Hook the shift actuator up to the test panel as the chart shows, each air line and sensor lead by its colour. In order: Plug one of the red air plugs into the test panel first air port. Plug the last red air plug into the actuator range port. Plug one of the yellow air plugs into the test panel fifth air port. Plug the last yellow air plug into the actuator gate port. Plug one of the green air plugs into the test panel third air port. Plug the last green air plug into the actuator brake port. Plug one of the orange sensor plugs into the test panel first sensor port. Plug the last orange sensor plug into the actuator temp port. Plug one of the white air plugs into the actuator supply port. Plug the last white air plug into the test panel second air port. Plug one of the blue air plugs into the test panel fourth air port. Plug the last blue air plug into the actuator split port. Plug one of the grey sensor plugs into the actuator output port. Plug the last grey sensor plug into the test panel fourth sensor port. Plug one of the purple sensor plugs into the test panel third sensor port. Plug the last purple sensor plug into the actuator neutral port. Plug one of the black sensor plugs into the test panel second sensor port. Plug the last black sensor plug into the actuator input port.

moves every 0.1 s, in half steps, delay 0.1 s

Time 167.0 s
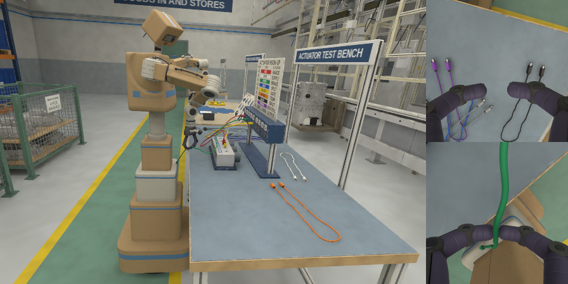C518 R472619582500600500436500423003t500490630i500508630e499522545 L481575708500600499462500592022t500519630i500481631e446494745

R499392515e503406514 Le502500499
R502392512e497390510
R504392509e488380502
R507390508e484390485
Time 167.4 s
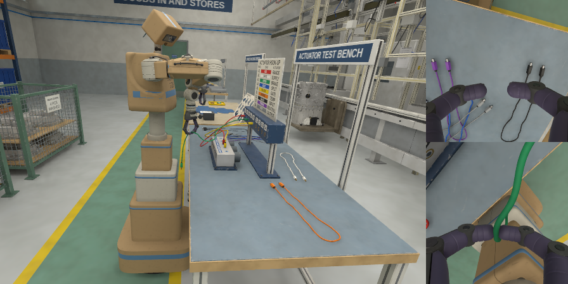C518 R472594586501600500436501423003t500490630i500508631e499496549 L481575708500600499462500592022t500519630i500481631e446494745

R510390505e478402470
R511394496e476414453
R514396486e472422442
R522396474e466432432
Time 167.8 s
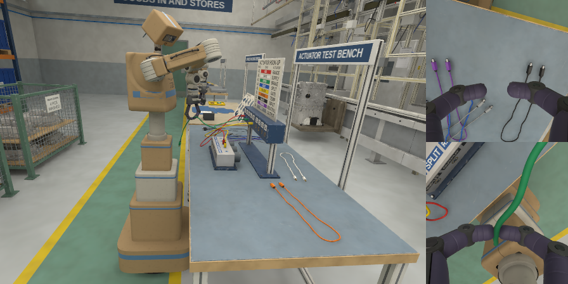C518 R474575587501600500436501423003t500490630i500508631e495481544 L481575708500600499462500592022t500519630i500481631e446494745

R530404467e464444428
R542414452e457448420
R550430439e453458420
R555450426e453470421
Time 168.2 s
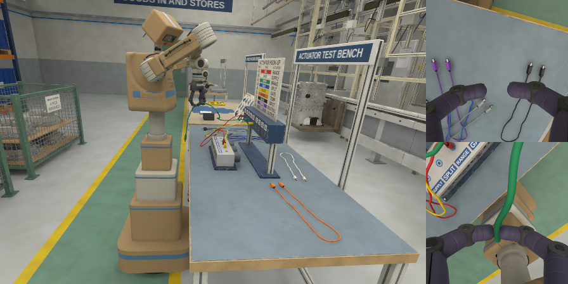C518 R483553578501600500437501423003t500490630i500508631e484466524 L481575708500600499462501592022t500519630i500481631e446494745

R556468421e459482432
R551482425e469492445
R543490433e472494459
R535496446e479496474
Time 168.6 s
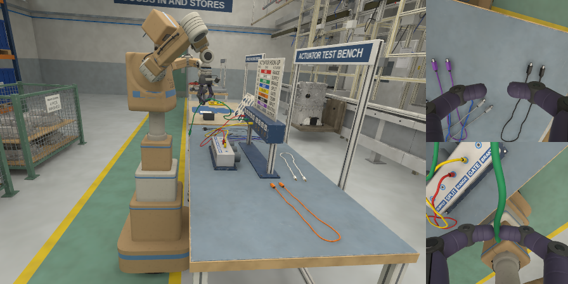C518 R494547563500600501437500423003t500490630i500508631e476463511 L481575708500600499462500592022t500519630i500481631e446494745

R527496458
R514496475
hold
hold
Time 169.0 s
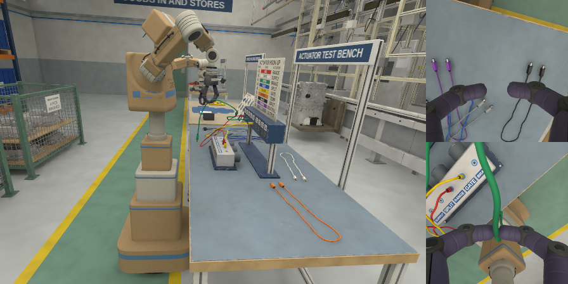C518 R499547556500600500437500423003t500490630i500508631e474464508 L481575708500600499462500592022t500519630i500481631e446494745

hold
hold
hold
hold
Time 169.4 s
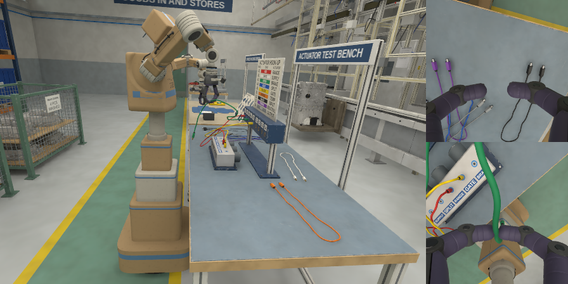C518 R499547556501600500437500423003t500490630i500508631e474463508 L481575708500600499462500592022t500519630i500481631e446494745

hold
hold
hold
hold
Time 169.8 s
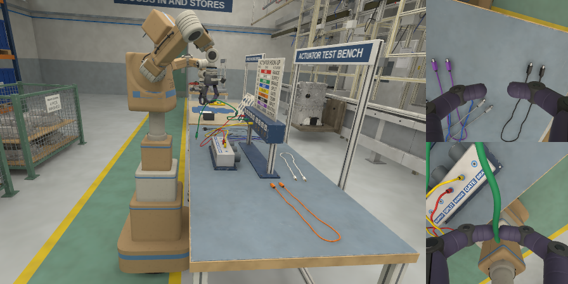C518 R499547556501600500437500423003t500490630i500508631e474463508 L481575708500600500462500592022t500519630i500481631e446494745

hold
hold
hold
hold
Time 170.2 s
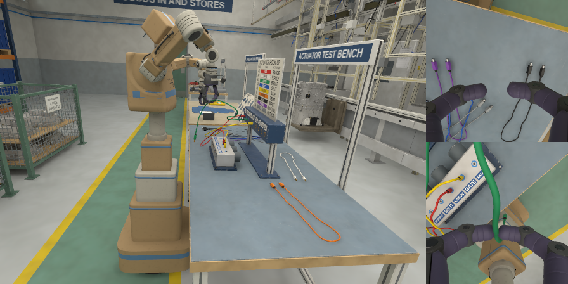C518 R499547556501600500437500423003t500490630i500508631e474463508 L481575708500600500462500592022t500519630i500481631e446494745

hold
hold
hold
hold
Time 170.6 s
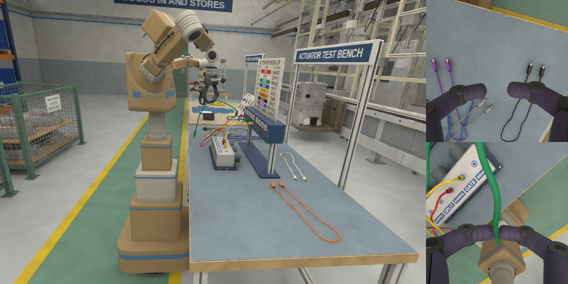C518 R499547556501600500437500423003t500490630i500508631e474463508 L481575708500600500462500592022t500519630i500481631e446494745

hold
hold
hold
hold
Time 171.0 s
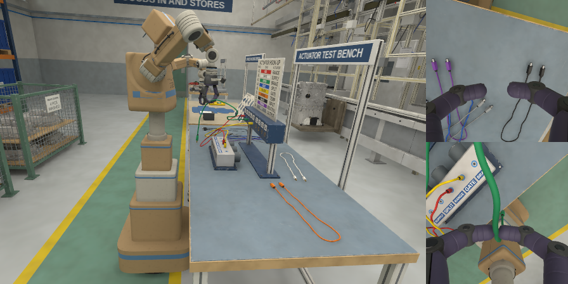C518 R499547556501600500437500423003t500490630i500508631e474463508 L481575708500600500462500592022t500519630i500481631e446494745

hold
hold
hold
hold
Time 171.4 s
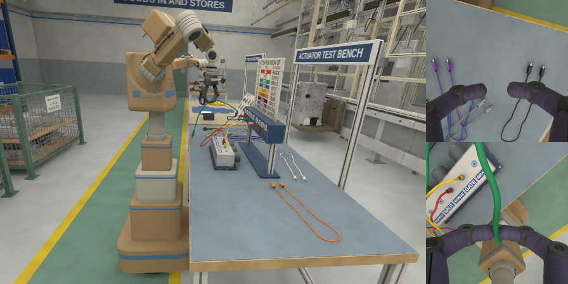C518 R499547556501600500437500423003t500490630i500508631e474463508 L481575708500600500462500592022t500519630i500481631e446494745

hold
hold
hold
hold
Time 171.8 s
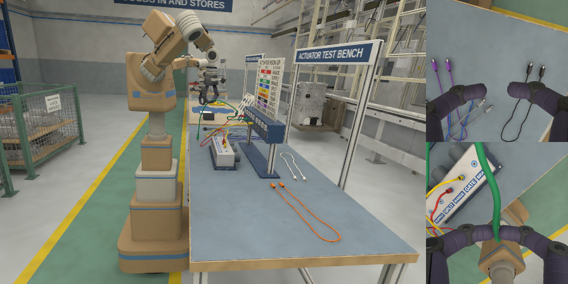C518 R499547556501600500437500423003t500490630i500508631e474463508 L481575708500600500462500592022t500519630i500481631e446494745

hold
hold
hold
hold
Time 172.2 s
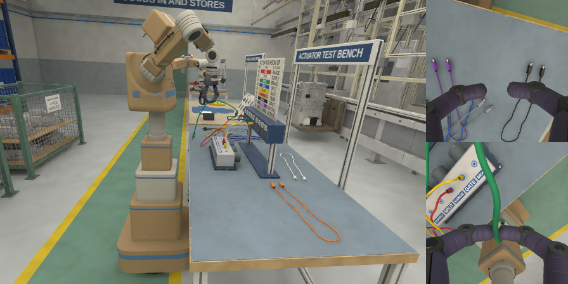C518 R499547556501600500437500423003t500490630i500508631e474463508 L481575708500600500462500592022t500519630i500481631e446494745

hold
hold
hold
hold
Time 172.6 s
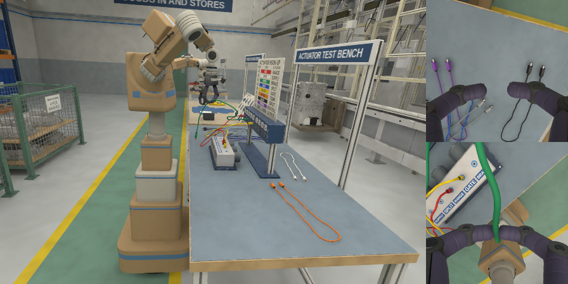C518 R499547556501600500437500423003t500490630i500508631e474463508 L481575708500600500462500592022t500519630i500481631e446494745

hold
hold
hold
hold
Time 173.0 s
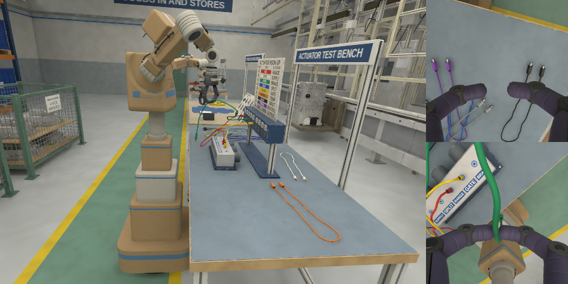C518 R499547556501600500437500423003t500490630i500508631e474463508 L481575708500600500462500592022t500519630i500481631e446494745

hold
hold
hold
hold
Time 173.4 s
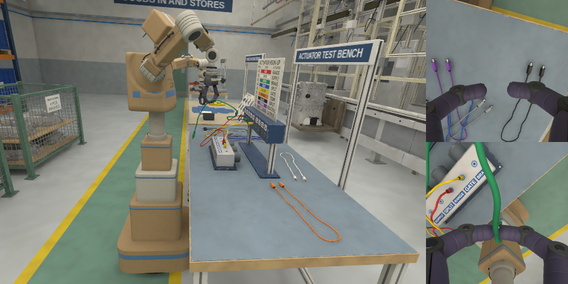C518 R499547556501600500437500423003t500490630i500508631e474463508 L481575708500600500462500592022t500519630i500481631e446494745

hold
hold
hold
hold
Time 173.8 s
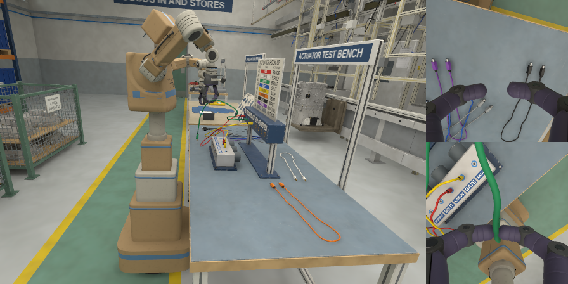C518 R499547556501600500437500423003t500490630i500508631e474463508 L481575708500600500462500592022t500519630i500481631e446494745

hold
hold
hold
hold
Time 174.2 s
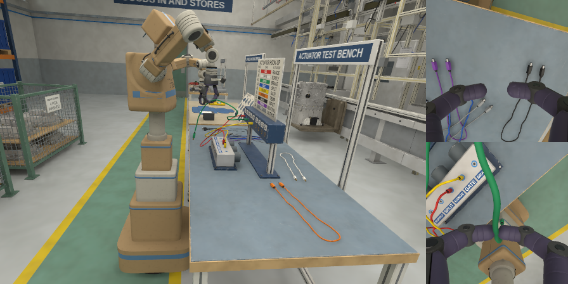C518 R499547556501600500437500423003t500490630i500508631e474463508 L481575708500600500462500592022t500519630i500481631e446494745

hold
hold
hold
hold
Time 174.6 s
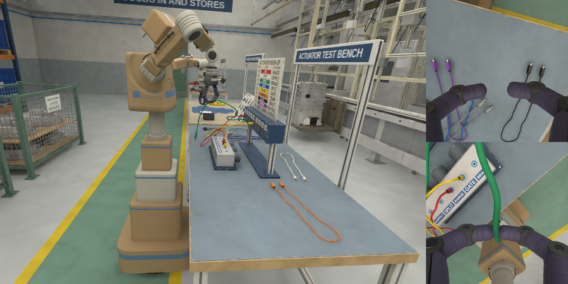C518 R499547556501600500437500423003t500490630i500508631e474463508 L481575708500600500462500592022t500519630i500481631e446494745

hold
hold
hold
hold
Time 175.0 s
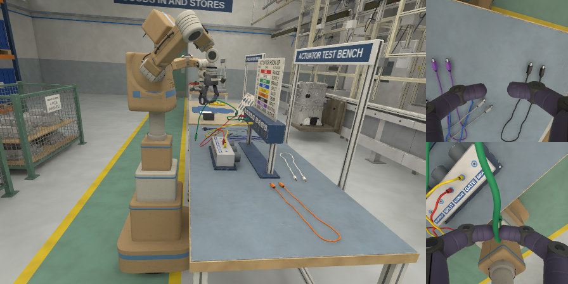C518 R499547556501600500437500423003t500490630i500508631e474463508 L481575708500600500462500592022t500519630i500481631e446494745

hold
hold
hold
hold
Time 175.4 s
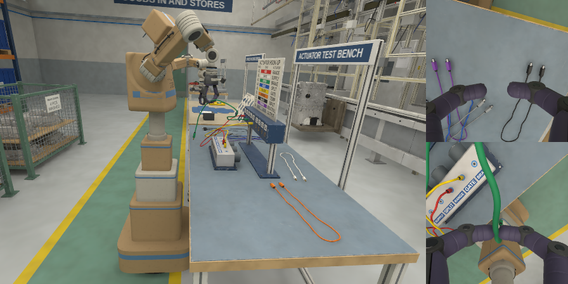C518 R499547556501600500437500423003t500490630i500508631e474463508 L481575708500600500462500592022t500519630i500481631e446494745

hold
hold
hold
hold
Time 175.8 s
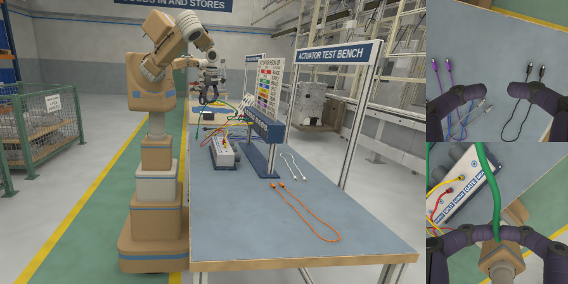C518 R499547556501600500437500423003t500490630i500508631e474463508 L481575708500600500462500592022t500519630i500481631e446494745

hold
hold
hold
hold
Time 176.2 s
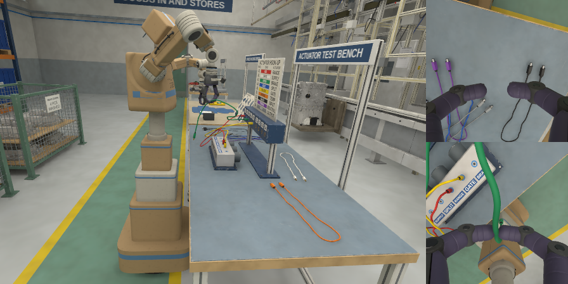C518 R499547556501600500437500423003t500490630i500508631e474463508 L481575708500600500462500592022t500519630i500481631e446494745

hold
hold
hold
hold
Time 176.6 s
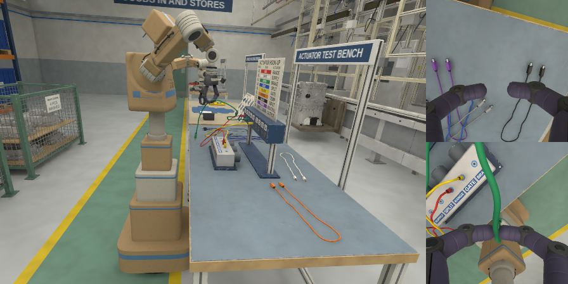C518 R499547556501600500437500423003t500490630i500508631e474463508 L481575708500600500462500592022t500519630i500481631e446494745

hold
hold
hold
hold
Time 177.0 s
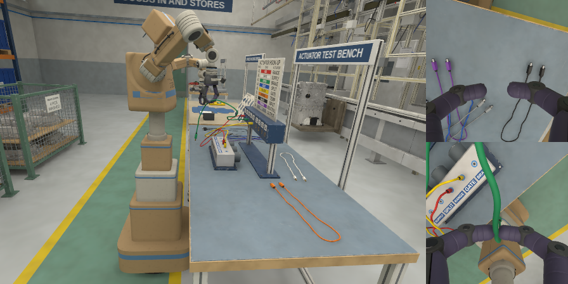C518 R499547556501600500437500423003t500490630i500508631e474463508 L481575708500600500462500592022t500519630i500481631e446494745

hold
hold
R506504481
R513510461
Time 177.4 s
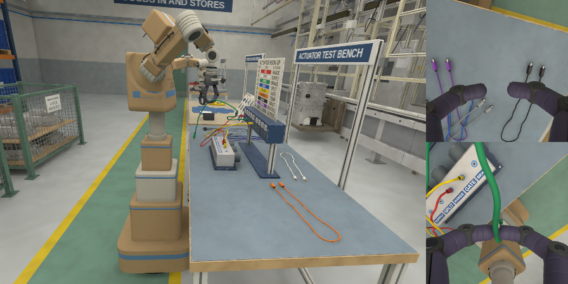C518 R499547555501600500437500423003t500490630i500508631e474464507 L481575708500600499462500592022t500519630i500481631e446494745

R521518441501492502500
R526522428500482500500
R531526418500474500500
R533528413499470498500e488526462
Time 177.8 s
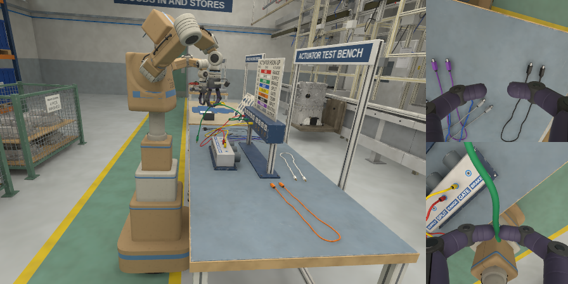C518 R504551544500600500441500419003t500490630i500508631e473468501 L481575708500600499462501592022t500519630i500481631e446494745

R535532410499468498500e487526466
R533534411499468498500e491528469
R531538411499468498500e495530474
R531542411499468498500e499528479
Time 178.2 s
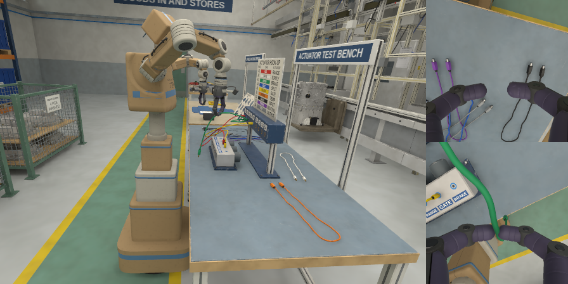C518 R512559523499600501464501407002t500490630i500508631e470476491 L481575708500600499462500592022t500519630i500481631e446494745

R528550417499468498500e503532484
R526556422499466496500e508546482
R523568430499466496500e513560482
R519576442499468498500e520562490
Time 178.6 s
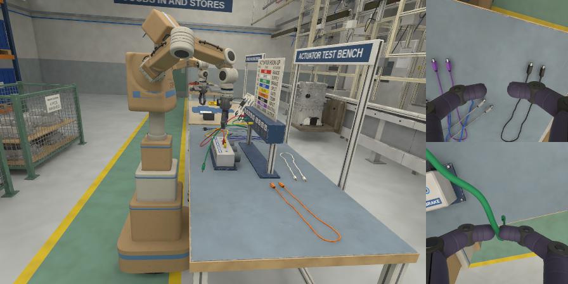C518 R517569508499600501484501401002t500490630i500508631e470482488 L481575708500600500462500592022t500519630i500481631e446494745

R516586468499468498500e523560498
R516592498499468496500e531560510
R523594521499468496500e541560523
R530588536499468498500e547556534
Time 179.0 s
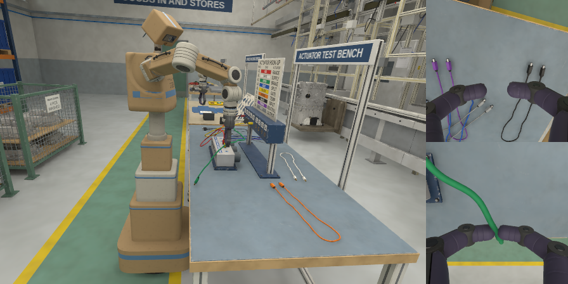C518 R521588500499600501508501400002t500490630i500508631e474495487 L481575708500600500462500592022t500519630i500481631e446494745

R533586543501468497500
R537584548501468497500
R539580552501468497500
R539576552501468497500
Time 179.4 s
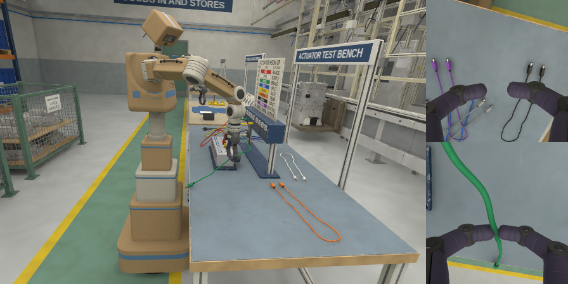C518 R530609509499600501534501406002t500490630i500508631e487509500 L482575708500600500462500592022t500519630i500481631e446495745

R534566549501474497500
R529556543501480497500
R524544536
R519534529
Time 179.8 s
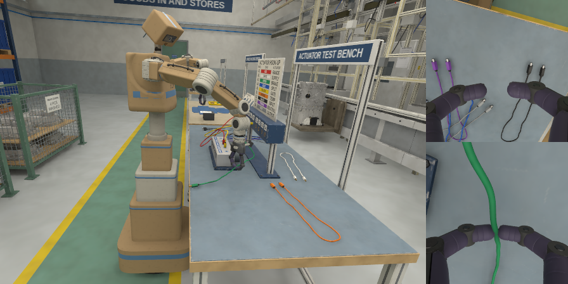C518 R537623518499600501550502413002t500490630i500508631e494520514 L481575708500600500462500592022t500519630i500481631e446495745

R508516516
hold
R498498501499498498500
hold
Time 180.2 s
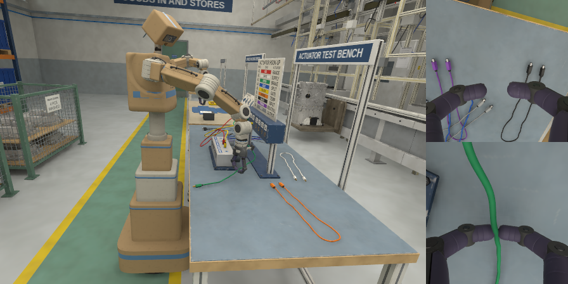C518 R539627521499600501550501414002t500490630i500508631e495522517 L481575708500600500462500592022t500519630i500481631e446495745

R498496501499500498500
hold
hold
hold
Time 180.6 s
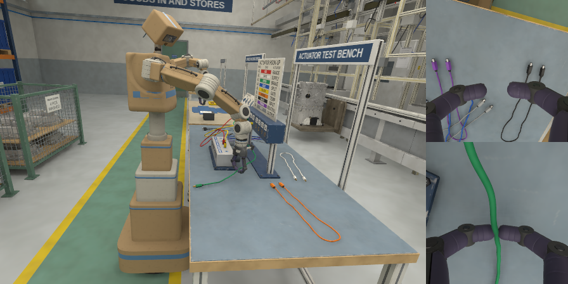C518 R539627521500600501551500414002t500490630i500508631e494522517 L481575708500600500462500592022t500519630i500481631e446495745

R513492500500496500500
R530488499500490500500
R540486504500488500500
R536484506500490500500
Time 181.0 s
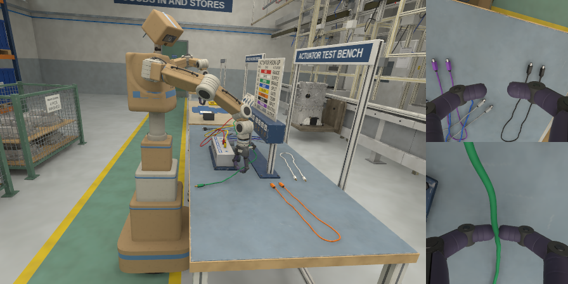C518 R544626521500600501555501416002t500490630i500508631e496524524 L481575708500600500462500592022t500519630i500481631e446495745

R520488503
R504494500499496498500
hold
hold
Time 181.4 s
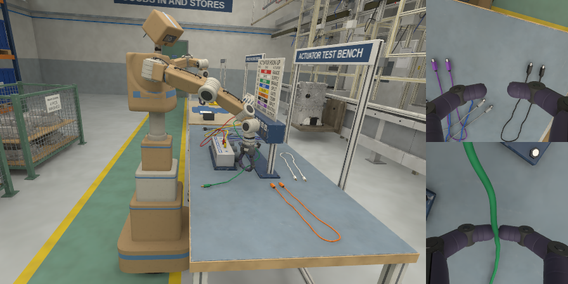C518 R548624522500600500558500419002t500490630i500508631e497526529 L481575708500600500462500592022t500519630i500481631e446495745

hold
hold
R492496501
hold
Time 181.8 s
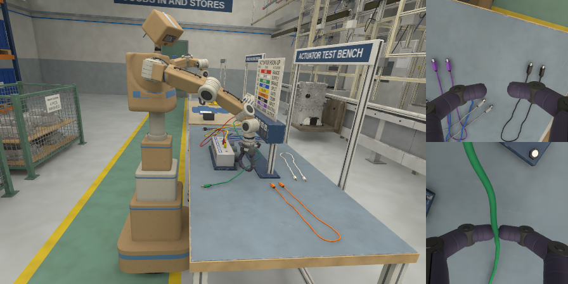C518 R548624522500600500558500419002t500490630i500508631e497526528 L481575708500600500462500592022t500519630i500481631e446495745

hold
R494496500
hold
hold
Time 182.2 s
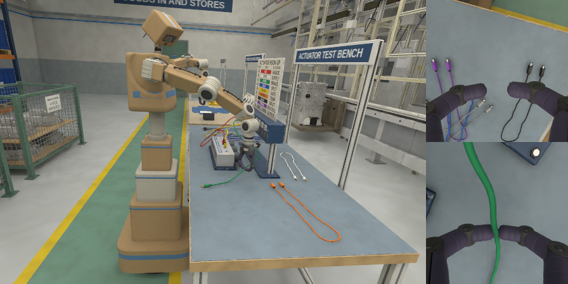C518 R548624522500600500558500419002t500490630i500508631e497525528 L481575708500600500462500592022t500519630i500481631e446495745

hold
Rt500501502i500496500
Rt500479516i500520516
Rt500449519i500553519
Rt500445512i500559512
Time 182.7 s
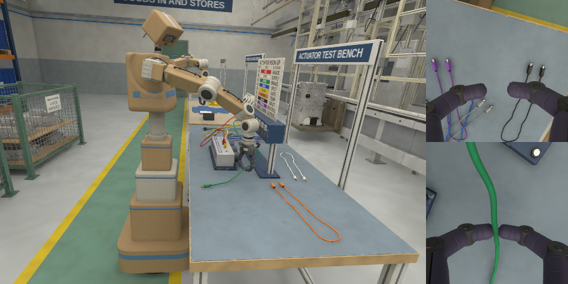C518 R548624522500600500558500419021t500479640i500516640e497525528 L481575708500600500462500592022t500519630i500481631e446495745

Rt500458501
Rt500480497i500522496
Rt500491498i500511497
Ri500506499
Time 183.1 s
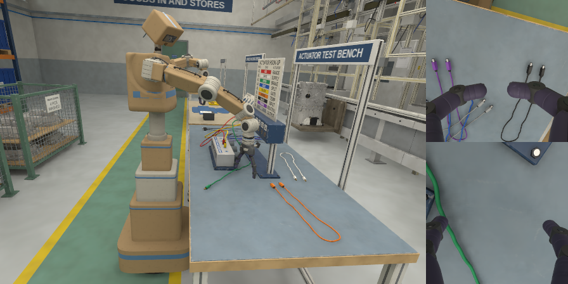C518 R548624522500600500558500419123t500429647i500568648e497525528 L481575708500600500462500592022t500519630i500481631e446495745

Rt500498499
hold
R495484498t500512500i500488500
R495460498t500513500
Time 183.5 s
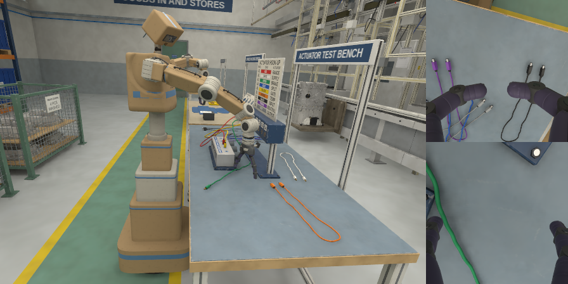C518 R548624522500600500558500419126t500425646i500574647e497525528 L481575708500600500462500592022t500519630i500481631e446495745

R496442500t500512500i500489499
R496436500t500508499i500490499
R493452498t500506500i500489500
R493476498t500505500i500488500
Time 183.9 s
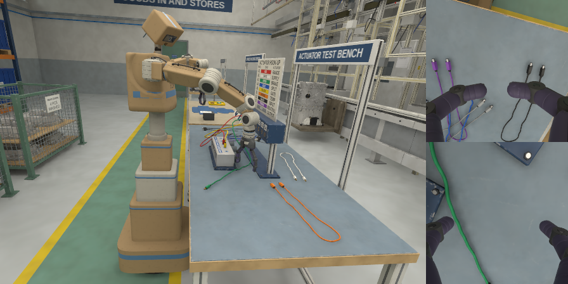C518 R548614522501600500558500419103t500440646i500559647e497515523 L481575708500600500462500592022t500519630i500481631e446495745

Rt500505500i500488499
Rt500507500i500488495
Rt500508500i500488490
Rt500508500i500487485
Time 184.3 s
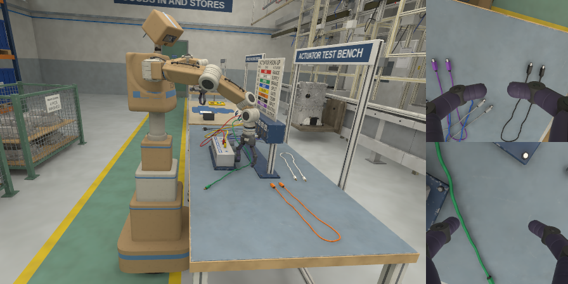C518 R548611522500600500558500419077t500449646i500542644e497512522 L482575708500600500462500592022t500519630i500481631e446495745

Rt500508497i500489489
Rt500508494i500489494
Rt500508491i500490498
Rt500512487i500494499
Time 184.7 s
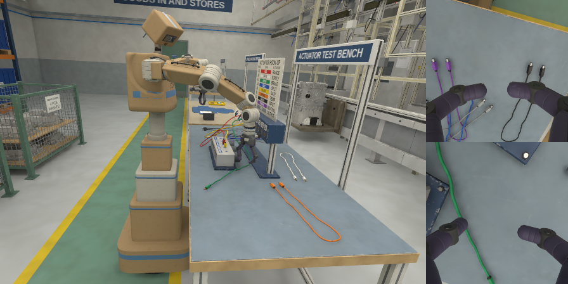C518 R548612522500600500558500419055t500458643i500529631e497512522 L481575708500600500462500592022t500519630i500481631e446495745

Rt500511490i500494500
Rt500508494i500497500
Rt500506498i500497500
Rt500505499
